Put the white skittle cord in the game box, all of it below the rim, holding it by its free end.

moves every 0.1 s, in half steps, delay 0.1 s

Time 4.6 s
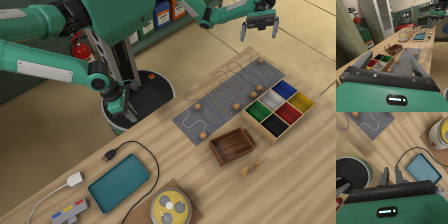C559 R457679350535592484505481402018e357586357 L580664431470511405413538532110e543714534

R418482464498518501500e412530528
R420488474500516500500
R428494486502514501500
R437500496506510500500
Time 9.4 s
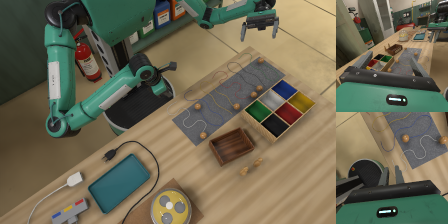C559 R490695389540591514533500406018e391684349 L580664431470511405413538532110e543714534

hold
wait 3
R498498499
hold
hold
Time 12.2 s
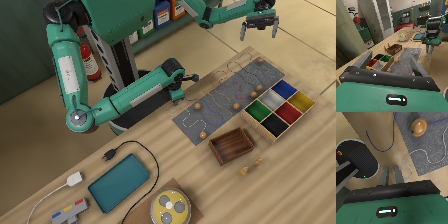C559 R495716391500600500534500406018e413674348 L580663431470511405413538532110e543714534

hold
R498504501500500500497
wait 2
R498502501500500500497
hold
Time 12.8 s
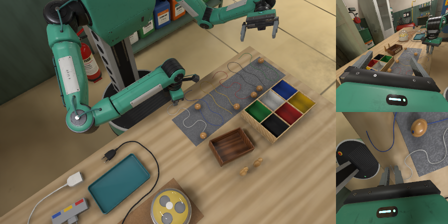C559 R495716391500600500534500406015e413674348 L580664431470511405413538532110e543714534

R498502501500500500497
hold
R498502501500500500497
hold
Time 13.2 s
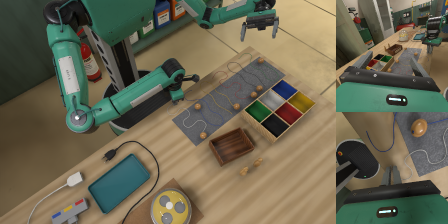C559 R495716391500600500534500406009e413674348 L580664431470511405413538532110e543714534

R498502501500500500497
hold
hold
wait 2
R498488501501500496500
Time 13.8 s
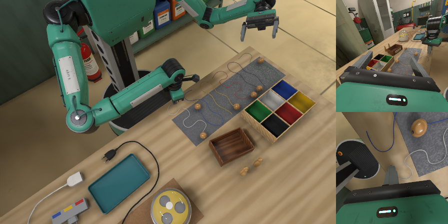C559 R495716391500600500534500406000e413674348 L580664431470511405413538532110e543714534

R499472498503502489500
R505442488505506480500
R511420478507512473500
R517414472509516471500
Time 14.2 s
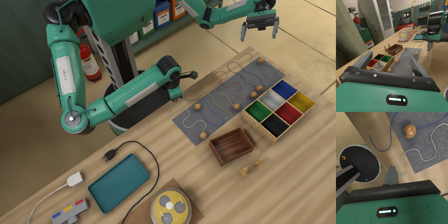C559 R497708389511599503531499405000e410672347 L580664431470511405413538532110e543714534

R522420467507518471500
R525428462505520472500
R527434462505522474500
R522442465504520478500
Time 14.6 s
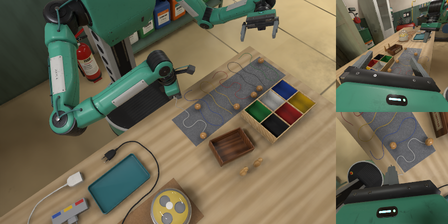C559 R502691381532595504516499401000e404668344 L580664431470511405413538532110e543714534

R517456472504516482500
R508476485
R501492496
hold
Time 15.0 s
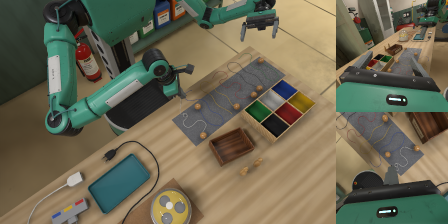C559 R505683376542591503507500400000e401666343 L580664431470511405413538532110e543714534

hold
hold
hold
hold
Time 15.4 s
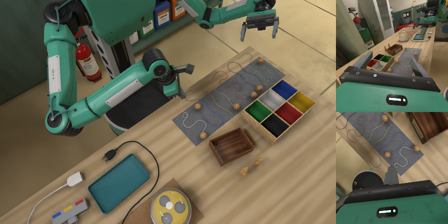C559 R505683376542591503507500400000e401666343 L580664431470511405413538532110e543714534

hold
hold
hold
hold
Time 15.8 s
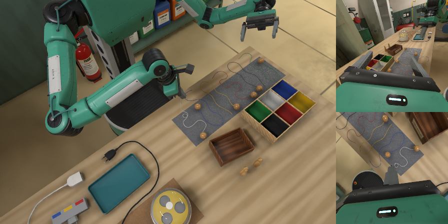C559 R505683376542591503507500400000e401666343 L580664431470511405413538532110e543714534

hold
hold
hold
R500496500500502500500
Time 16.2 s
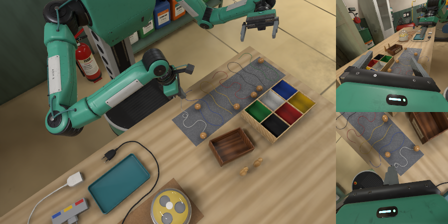C559 R505683376542591503507500400000e401666343 L580664431470511405413538532110e543714534

R501482496499508498500
R506464490499514498500
R512436484500518500500
R517412479500518500500
